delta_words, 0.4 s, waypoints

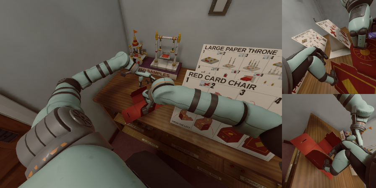R -4 427 281, 1 100 -2, -48 3 88, 0, tips 15 27 90, 17 38 87, 5 38 53. L 3 423 394, 18 91 -37, -98 19 0, 27, tips 13 -12 91, 13 -66 92, 5 -37 62. Base. Head 39 44. Camera 558, -7 77 63, 100 10 0

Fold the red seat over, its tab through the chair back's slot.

R right 1 down 7 away 1 tipaway 0t501514493i502490495m500500500 L right 19 down 6 near 42 tipnear 15 ccw 8 tipright 3 open 1t500500500i500500500 B500500500
